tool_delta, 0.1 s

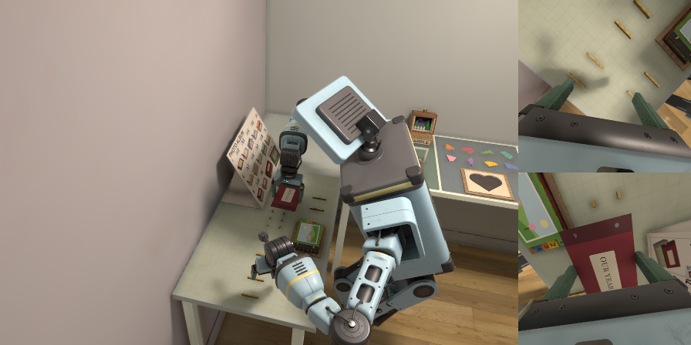R 118 1133 1290, -1 100 0, -95 -1 32, 104. L 37 1109 874, -10 94 34, 97 1 26, 106. Base. Camera 1222, 0 61 79, 100 0 0

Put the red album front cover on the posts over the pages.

R540467496501500498498 L500500500500500500500
